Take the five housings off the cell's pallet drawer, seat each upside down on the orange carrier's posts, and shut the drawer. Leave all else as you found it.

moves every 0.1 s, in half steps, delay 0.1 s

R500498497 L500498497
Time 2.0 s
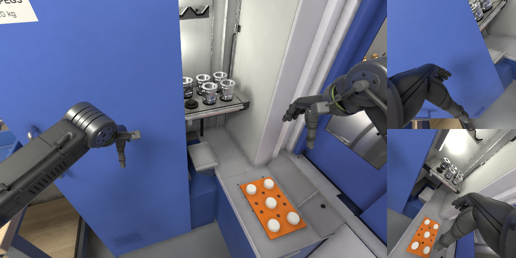C540 R561576335500600500484500599081t513490603i518589604m503590605r489590602l476588586e584571251 L448601343500600500517500401081t513510603i518411604m503410605r489410602l476412586e416572254

L500500497
hold
R497500497e504494498 Le497494500
Re508490497 Le494488500
Re510486495 Le494482500
R500500497e512484495 L497500497e493480502
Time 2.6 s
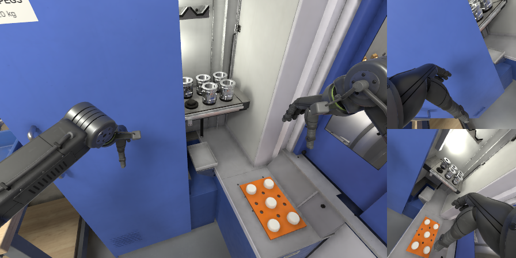C540 R561576335500600500484500599081t513490603i518589604m503590605r489590602l476588586e585570251 L448601343500600500517500401081t513510603i518411604m503410605r489410602l476412586e415571254

Re512480495 Le493478502
Re515478495 Le492474501
Re516474493 Le492470501
Re516472493 L500500497e492466503
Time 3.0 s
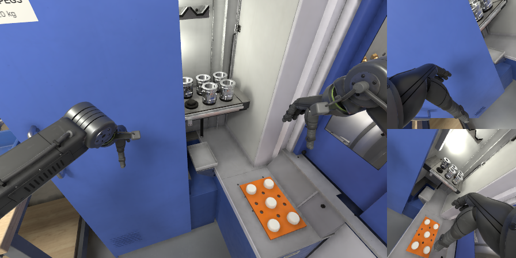C540 R561576335500600500484500599081t513490603i518589604m503590605r489590602l476588586e587566249 L448601343500600500517500401081t513510603i518411604m503410605r489410602l476412586e414567254

Re519470493 Le492464503
Re519468493 Le492462503
Re519466493 Le492458503
Re518464494 Le493456505
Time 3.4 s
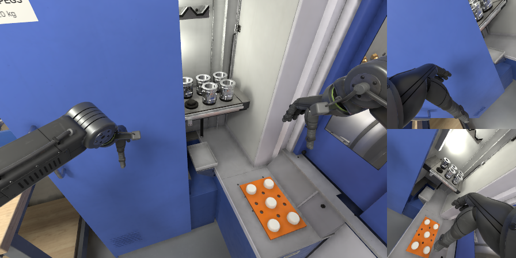C540 R561576335500600500484500599081t513490603i518589604m503590605r489590602l476588586e590561248 L448601343500600500517500401081t513510603i518411604m503410605r489410602l476412586e413561254

Re518464494 Le494456508
Re517462496 Le494458508
Re517462496 Le495458509
Re515462497 Le498456509
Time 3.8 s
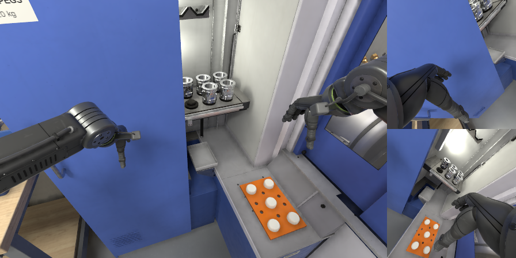C540 R561576335500600500484500599081t513490603i518589604m503590605r489590602l476588586e594555246 L448601343500600500517500401081t513510603i518411604m503410605r489410602l476412586e411553255

Re515462497 Le498456509
Re514462499 Le499456510
Re513462500 Le500458513
Re513462500 Le500458513
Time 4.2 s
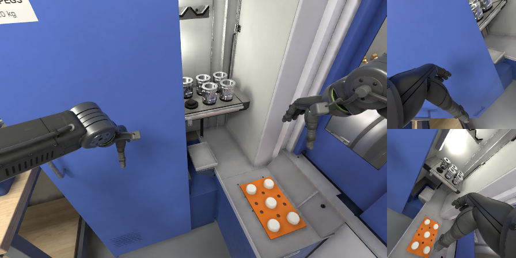C540 R561576335500600500484500599081t513490603i518589604m503590605r489590602l476588586e596548246 L448601343500600500517500401081t513510603i518411604m503410605r489410602l476412586e411545256

Re512462502 Le501458514
Re512460502 Le502458513
Re509460502 Le504458514
Re509460502 Le505458515
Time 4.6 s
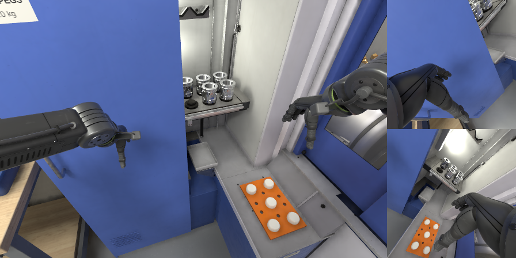C540 R561576335500600500484500599081t513490603i518589604m503590605r489590602l476588586e599541245 L448601343500600500517500401081t513510603i518411604m503410605r489410602l476412586e411537258

Re507460504 Le505458515
Re507458504 Le507460516
Re506458505 Le507460516
Re506462505 L500498497e507464516
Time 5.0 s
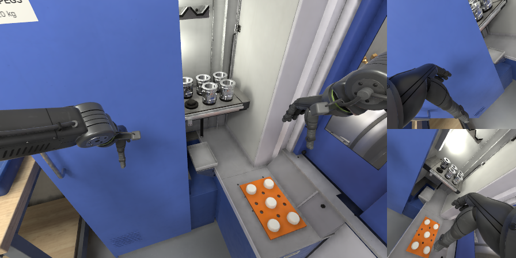C540 R561577335500600500484500599081t513490603i518589604m503590605r489590602l476588586e600534246 L448601343500600500517500401081t513510603i518411604m503410605r489410602l476412586e412530261

R500496497e503468505 Le507472514
Re502474504 Le504478511
Re502480504 L497496497e503482508
Le503486508
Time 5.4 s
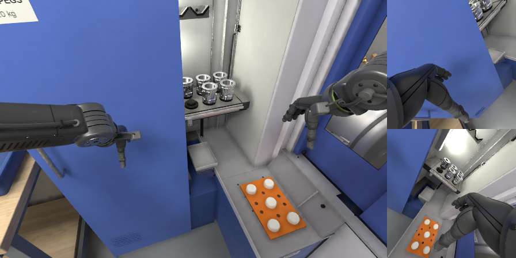C540 R561576335500600500484500599081t513490603i518589604m503590605r489590602l476588586e601528246 L448601343500600500517500401081t513510603i518411604m503410605r489410602l476412586e413524263

hold
L500498497
Re499494504 Le502496504
hold
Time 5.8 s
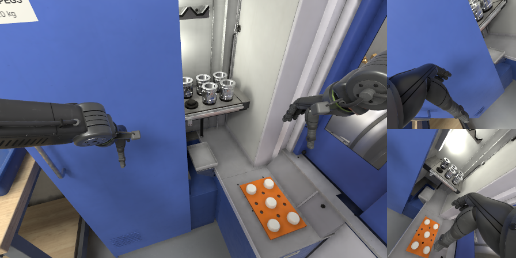C540 R561576335500600500484500599081t513490603i518589604m503590605r489590602l476588586e601526246 L448601343500600500517500401081t513510603i518411604m503410605r489410602l476412586e414522264

hold
hold
hold
R495500496495504506500 L506498500502504501500t500495501i500505501m500505500r500505500l500503502
R495506493491510513500 L516498503504510501500t500490501i500510501m500511500r500511500l500508504e492512509
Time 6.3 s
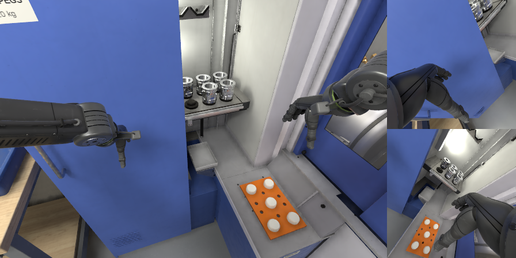C540 R561576335500600499484500599081t513490603i518589604m503590605r489590602l476588586e602525246 L448601343500600500516500401081t513510603i518411604m503410605r489410602l476412586e414521264

R494514492479520527500 L535500506506522502500t500489501i500513501m500512500r500512500l500509504e487522518
R493522489469528539500 L549502510507530504500t500488500i500512500m500512500r500512500l501509504e485532524
R491528489459538552500 L565506513509540505500t500488500i500511500m500512500r500512500l501507502e486540532
R489534488454544558500 L576508515512546505500t500488500i500511500m500512500r500512500l500509502e486548538
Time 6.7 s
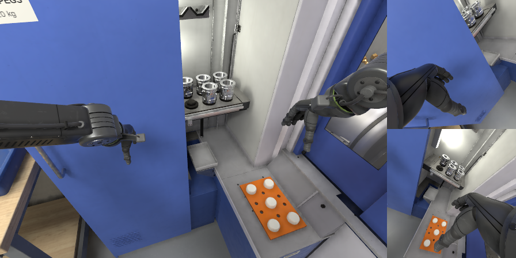C540 R560579334485598490493510599081t513490603i518589604m503590605r489590602l476588586e603527248 L453601344498600503506503400062t513498605i518425606m503423605r490423602l476421590e412524266

R488534487449548559500 L582508512513550506500t500497500i500503500m500505500r500506500l500507501e486554541
R486536486447550560500 L583512508516552506500t501487498i500506499m500502499r500505500l500507500e496550539
R483534486442552559500 L583514505516552506500t500499500i500503500m500502500r500502500l500501500
R480534486444552557500 L581516501516552506500t500496500i500504500m500505500r500504500l500503500
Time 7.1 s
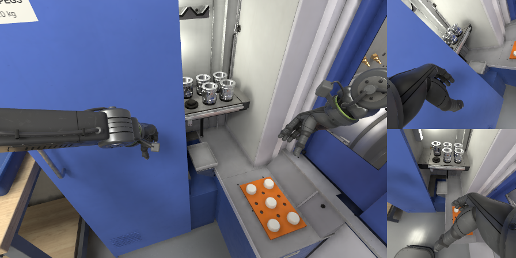C540 R557584332446579472512540591081t513490603i518589604m503590605r489590602l476588586e607534252 L467603347496599511476509403042t513488604i518434605m503433605r490434602l477431592e411532273

R480532486442552556500 L579518497519552506500l500503500
R480532486440550554500 L575520495522552505500t501484497i500508498m500503499
R480530486439550553500e518538510 L566524496525552508500t500499500i500501500m500501500l500500499
R478530486437550552500e516534506 L557524498531552510500l500501500
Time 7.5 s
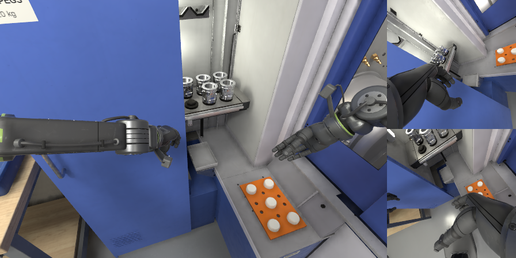C540 R552590330414544472517574565081t513490603i518589604m503590605r489590602l476588586e611542255 L482606348497597523447518417030t513481604i518439605m503438605r490437602l477435592e414537278

R475528486437550549500 L541524501538548511500t499507501
R473528485436550548500 L523524504542544512500
R473528485433548548500 L503522508548538512500
R472526487433546548500 L487520512552534513500
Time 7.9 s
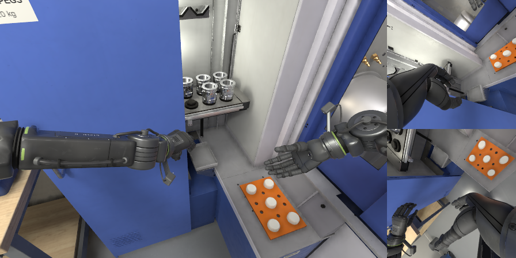C540 R548594328400506492504596527081t513490603i518589604m503590605r489590602l476588586e614548255 L490610349499590543424527442032t513483604i518438605m503438605r490437602l477436592e413545282

R471526488431546547500 L471518512555530513500
R471526488430544545500e510526498 L462518510556530511500
R469526487428542544500 L454518505555530510500
R468526488427542546500 L449520496553532511500
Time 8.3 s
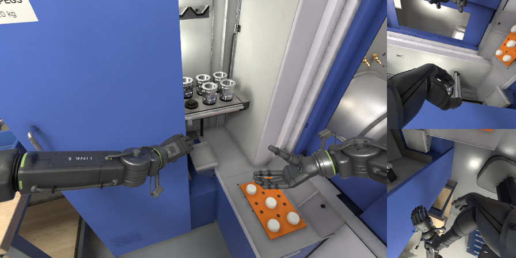C540 R543598328405480524476596487081t513490603i518589604m503590605r489590602l476588586e616554254 L487613352504572569412535469033t513483604i518438605m503438605r490438602l477436592e402562283

R467524490427540546500 L446522486549536513500
R465524489427538546500 L447526479545540518500
R464526490425536544500 L451532471539542522500
R461526490425536544500 L453536465533544526500
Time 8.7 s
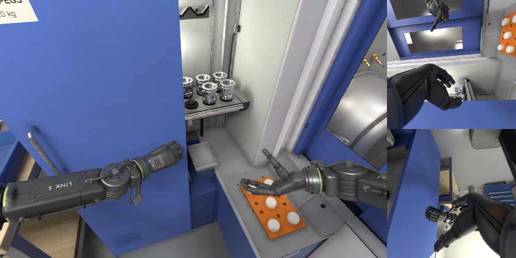C540 R538602328423474558445572458081t513490603i518589604m503590605r489590602l476588586e618560254 L479616352517549586406533499033t513484604i518438605m503438605r490438602l477436592e390580275

R460526492424534546500 L456540460525544532500
R458526491424532546500 L458544459520542538500e473536458
R454526492423528547500 L459546462516538543500e480502475
R451526493421526546500 L460548466512534547500e486480488
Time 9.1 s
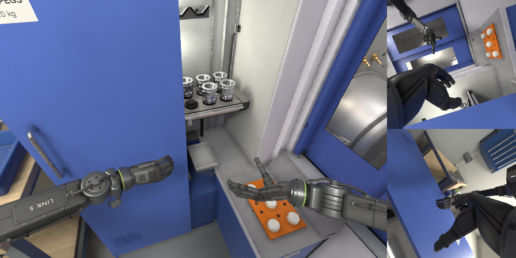C540 R531608328444488582419529449081t513490603i518589604m503590605r489590602l476588586e619571254 L472622345532538587405513529033t513484604i518438605m503438605r490438602l477436592e383591266

R447526494421524546500 L460548473510528550500
R444524495423522547500 L460546479509524555500
R440524496422520549500 L456544486508518559500
R437524496422518549500 L454540492506512561500
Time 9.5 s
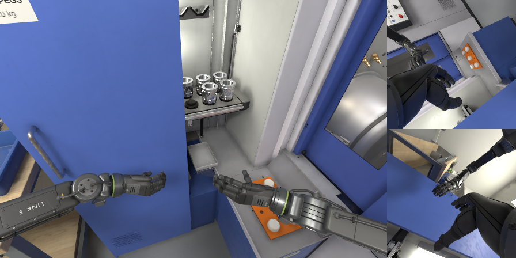C540 R523614328457516589410481460081t513490603i518589604m503590605r489590602l476588586e618590253 L465631340536541584413482546033t513483604i518438605m503438605r490438602l477436592e381585264

R434524497422516549500 L452536498508506562500
R432524497422516549500 L448530503508500562500e547386540
R430526498422514549500 L445524509511496562500e558388539
R433528498422514549500 L444516513511492562500e552420531
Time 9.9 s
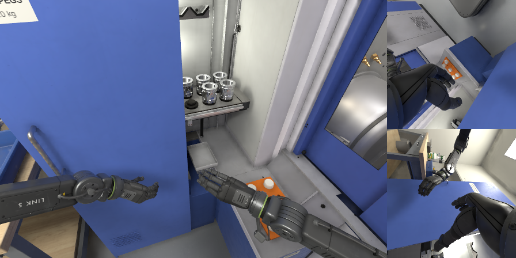C540 R511619327457545578420441489081t513490603i518589604m503590605r489590602l476588586e608616252 L457639340524548585428450549033t513483604i518438605m503438605r490438602l477436592e385568270

R436530498420512547500 L443510517512488560500e528472519
R439530498420512547500 L443504520513484559500e511508512
R441532495419512546500 L444496523516480558500e504528511
R446534493417510545500 L446488523517478557500e502538513
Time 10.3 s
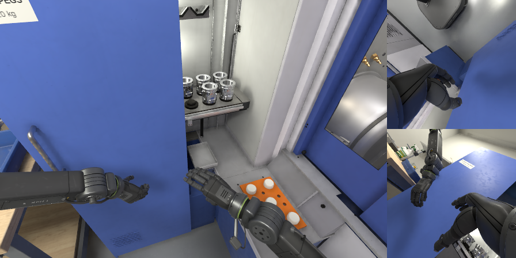C540 R499625327445563555441424529081t513490603i518589604m503590605r489590602l476588586e587640248 L446641343502546589450424541033t513483604i518438605m503438605r490438602l477436592e391560273

R450536491418508543500 L449482522519474555500e511532518
R452536491418508543500 L453478521520472551500e525516524
R457534489424506540500 L459474517519472548500e530504526
R465528489432506534500 L464472514517474541500e535498527
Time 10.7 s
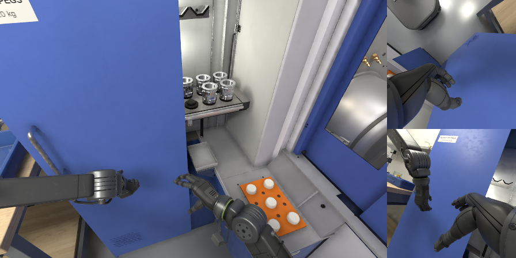C540 R489632325429566524464437568081t513490603i518589604m503590605r489590602l476588586e568649243 L435639348476533591474407526033t513483604i518438605m503438605r490438602l477436592e392564276

R474522491450504525500 L474478509514480530500
R482514493466502515500e482504500 L483484504510486522500
R491506495482502509500e500500506 L493490502
Re505498507
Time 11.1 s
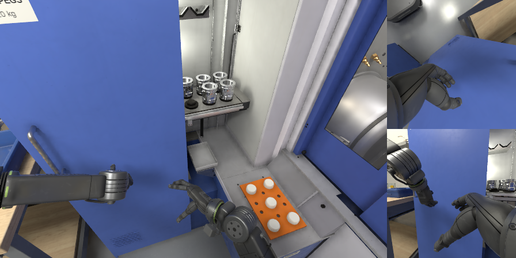C540 R483636323418557504476459588081t513490603i518589604m503590605r489590602l476588586e558652241 L429634350459517590491402515033t513483604i518438605m503438605r490438602l477436592e397564279

R500500497499500502500
L500500497
L500500497
R501498498
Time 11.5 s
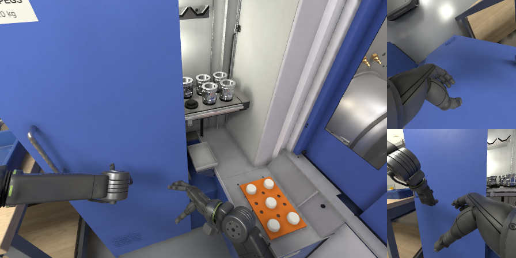C540 R483637322417556502476461589081t513490603i518589604m503590605r489590602l476588586e559652242 L429634350458516589493401514033t513483604i518438605m503438605r490438602l477436592e398564280

hold
hold
R503496497 L501498496
hold
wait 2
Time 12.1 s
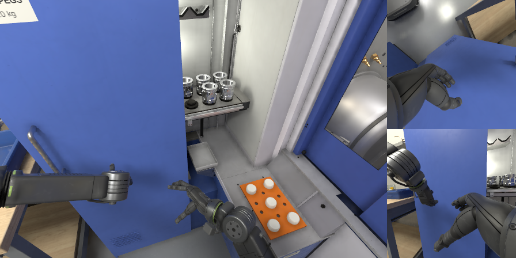C540 R483636322417556502476461589081t513490603i518589604m503590605r489590602l476588586e560652242 L429634350458516589493401514033t513483604i518438605m503438605r490438602l477436592e398564280

hold
B503494495
B508483487
B513471477
B517461469
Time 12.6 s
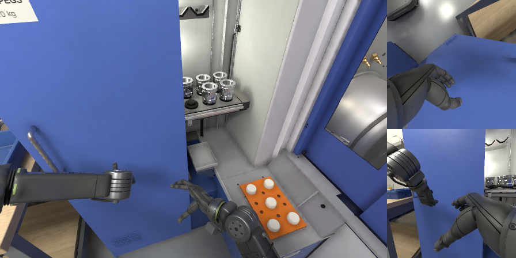C540 R486636324418556504478461589081t513490603i518589604m503590605r489590602l476588586e563652242 L433634352459516590493401514033t513483604i518438605m503438605r490438602l477436592e402564284

B520453462
R504500498 B523446458
B524443455
B524442454
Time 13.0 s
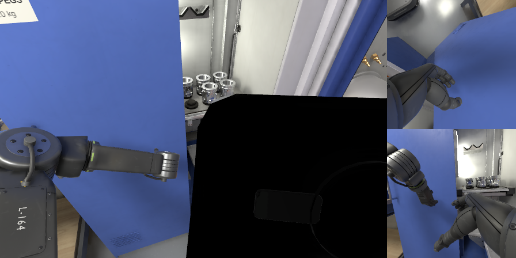C540 R519636336418556513488461591081t513490603i518589604m503590605r489590602l476588586e585652246 L469634370469516594495401515033t513483604i518438605m503438605r490438602l477436592e429564305

B523443455
B522447458
B520455463
B516464471
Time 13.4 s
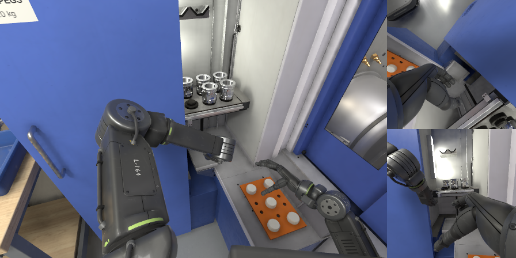C540 R559637345420556524500461592081t513490603i518589604m503590605r489590602l476588586e612652247 L514634386482516597497401516033t513483604i518438605m503438605r490438602l477436592e465564326

B511475480
B506486489
hold
hold
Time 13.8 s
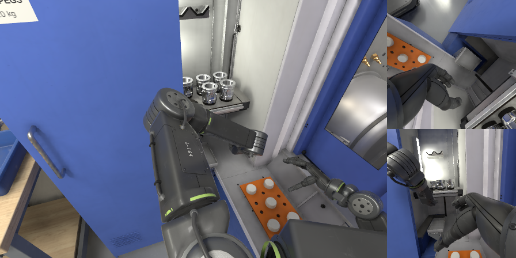C540 R579637348422556529506461592081t513490603i518589604m503590605r489590602l476588586e625652246 L537634391489516598498401516033t513483604i518438605m503438605r490438602l477436592e483564335

hold
hold
hold
hold
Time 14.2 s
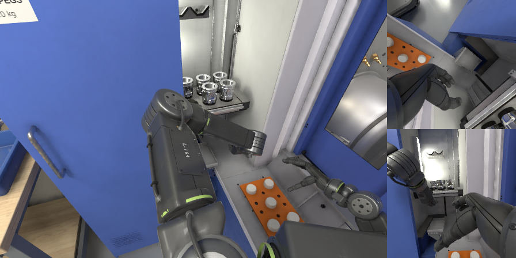C540 R578636348422556529506461592081t513490603i518589604m503590605r489590602l476588586e625652246 L536634391489516598498401516033t513483604i518438605m503438605r490438602l477436592e484564335

hold
hold
L494498513
L488498532
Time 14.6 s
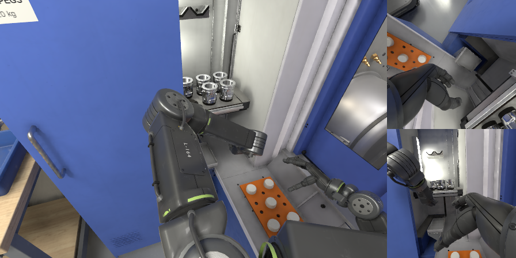C540 R578636348422556529506461592081t513490603i518589604m503590605r489590602l476588586e625652246 L536634391489516598498401516033t513483604i518438605m503438605r490438602l477436592e484564335

L478500563
L469500586
L460500608e497532503
L457498618
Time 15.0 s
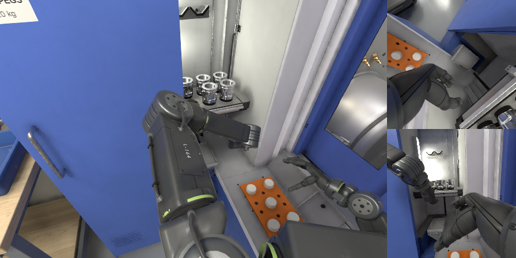C540 R578636348422556529506461592081t513490603i518589604m503590605r489590602l476588586e625652246 L533634401488516598498401516033t513483604i518438605m503438605r490438602l477436592e483565335

L454498621
L455498617
L463498602
L470498587
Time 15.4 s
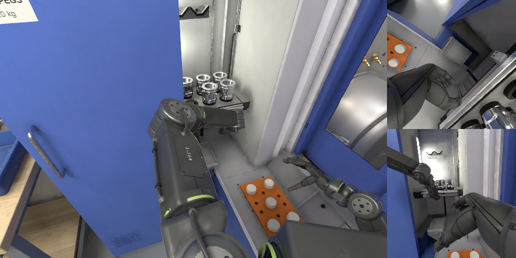C540 R578636348422556529506461592081t513490603i518589604m503590605r489590602l476588586e625652246 L525634423488516598498401516033t513483604i518438605m503438605r490438602l477436592e486571337

L476498571
L480498557
L485498540
L491498523
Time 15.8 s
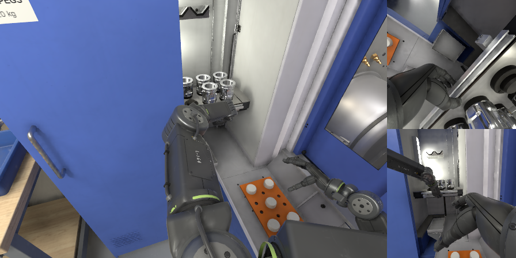C540 R578636348422556529506461592081t513490603i518589604m503590605r489590602l476588586e625652246 L520634437489516598498401516033t513483604i518438605m503438605r490438602l477436592e494577338

L495498512
hold
hold
hold
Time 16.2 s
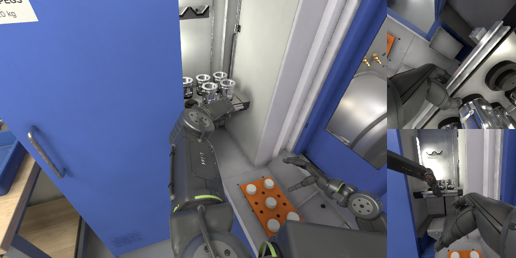C540 R578636348422556529506461592081t513490603i518589604m503590605r489590602l476588586e625652246 L519634441489516598498401516033t513483604i518438605m503438605r490438602l477436592e497580338

hold
hold
L503496497
hold
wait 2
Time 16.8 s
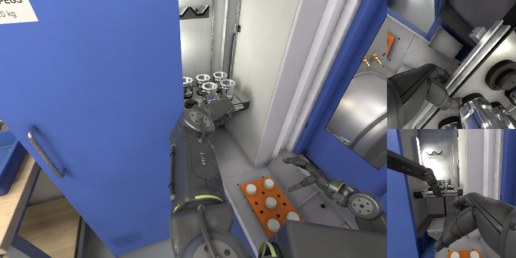C540 R578636348422556529506461592081t513490603i518589604m503590605r489590602l476588586e625652246 L519634441489516598498401516033t513483604i518438605m503438605r490438602l477436592e497580339

Lt500497500i500503500m500502500r500503500l500502500
Lt500495500i500505500m500505500r500505500l500504500
Li500505500r500505500
Lt500496500i500505500m500505500r500505500l500504500
Lt500496500i500505500m500505500r500505500l500505500
Li500505500m500505500r500505500l500505500
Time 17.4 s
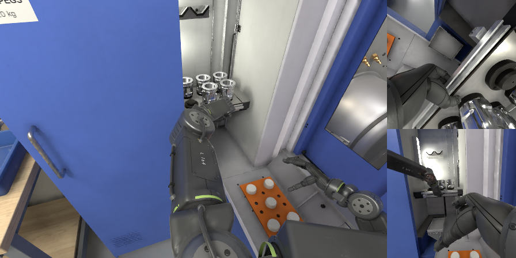C540 R578636348422556529506461592081t513490603i518589604m503590605r489590602l476588586e625652246 L519634441489516598498401516023t513479604i518444605m503443605r490443602l477440592e497580339

Lt500496500i500506500m500505500r500505500l500505500
Lt500501500i500506500m500505500r500501500l500506500
Li500506500m500505500l500502500
Li500506500m500505500l500500499
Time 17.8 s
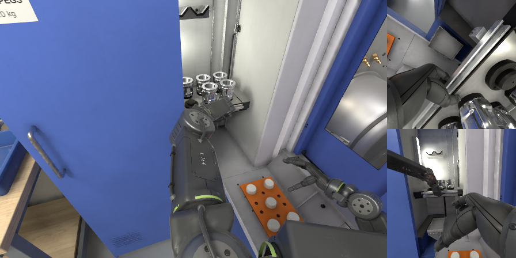C540 R578636348422556529506461592081t513490603i518589604m503590605r489590602l476588586e625652246 L519634441489516598498401516015t513477605i518450606m503449605r489447603l476446592e497580338

Li500501499m500505500
Lm500505500
Lt500497500i500505499m500500499r500501500
Lt502480494i499514496m500504497r500503499
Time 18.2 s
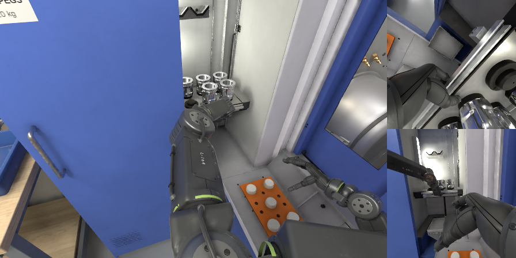C540 R578636348422556529506461592081t513490603i518589604m503590605r489590602l476588586e625652246 L519634441489516598498401516013t513479605i518452606m503454606r489447603l477445591e497580339

Lt504465484i498522490m501508494r500505498l501501500
Lt506457474i497529484m501512493r501507497l501502500
hold
L501496493m500511495l500503500
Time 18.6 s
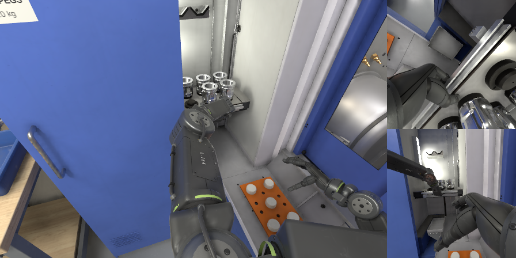C540 R578637348422556529506461592081t513490603i518589604m503590605r489590602l476588586e625652246 L519634441489515598498401515008t513475604i518454605m505456604r489448602l477445591e497580339

L501496490
L504496483
L508496470
L514496449t506458474i497526486l500504499e469470497
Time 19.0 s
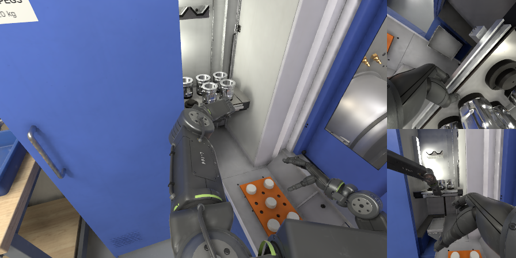C540 R578637348422556529506461592081t513490603i518589604m503590605r489590602l476588586e625652246 L519634441489515598498401515007t513475604i518455605m507456604r490448602l477446592e496580338

L521496429e464460493
L527494410e458458491
L528496406
L528496406
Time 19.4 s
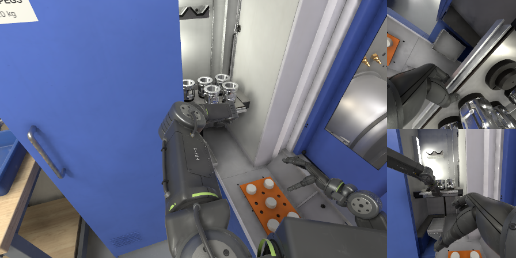C540 R578637348422556529506461592081t513490603i518589604m503590605r489590602l476588586e625652246 L522634432489514598499401514007t513475604i518455605m507456605r490448602l477447591e490573338

L527496407
L528496406t507458474m497511493l502503499
L528496406
L527496407e487484494
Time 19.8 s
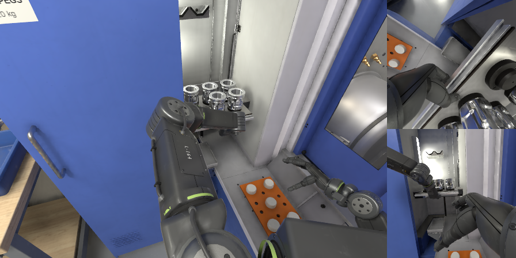C540 R578637348422556529506461592081t513490603i518589604m503590605r489590602l476588586e625652246 L527634416489514598499401514007t513475604i518454606m507456605r490448602l477447591e484569336

L526496414i497527485m499510495l501502500e491484495
L520496430
L514496449
L508496470
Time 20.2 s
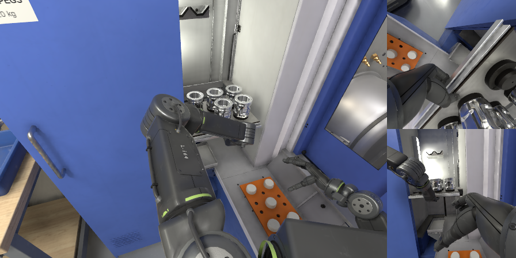C540 R578637348422556529506461592081t513490603i518589604m503590605r489590602l476588586e625652246 L532634402489514598498401514007t513475604i518454606m504456605r490448602l477446592e482567335

hold
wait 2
Lt506462480i498521490m500507496r500505498l501503499
Lt504477492i499501498m499497499r500501500l501502499
Lt502510503i501471501m498470502r499487502l500496500
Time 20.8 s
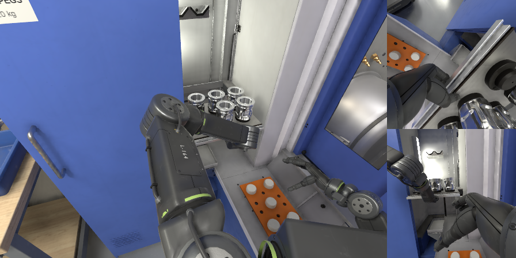C540 R578637348422556529506461592081t513490603i518589604m503590605r489590602l476588586e625652246 L533634399489514598498401514007t512475604i518454606m504456605r490448602l477446592e481567335

Lt501544495i502445490m499446494r498463497l496474497
Lt500553487i500446486m500443486r499449488l495461488
Lt498543484i499466486m501463486r501459487l497459482
Lt498521487l500473482
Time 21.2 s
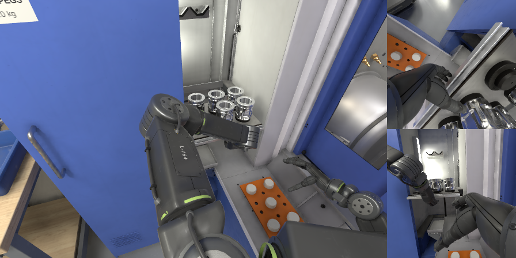C540 R578636347422556529506461592081t513490603i518589604m503590605r489590602l476588586e625652246 L533634398489515598498401515081t514510603i519406600m503407602r488414601l474422589e481567335

Lt500508494i500493495m500493495r501491494
Lt501503497r500495496l501495494
L501496490t501495504i500507505m500507505r500506505l503507507
L501496480t500489508i500512509m500512509r500512509l502511510
